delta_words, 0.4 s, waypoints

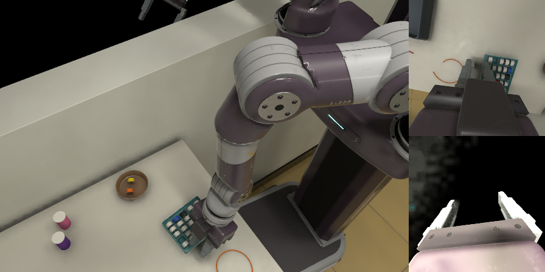R -142 643 907, -48 73 -48, -87 -32 38, 94. L -1 787 265, -26 94 -21, -64 0 77, 27. Camera 856, 1 80 59, 100 -1 0

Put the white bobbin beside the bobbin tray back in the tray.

R right 0 L right 5 down 38 near 6 ccw 1
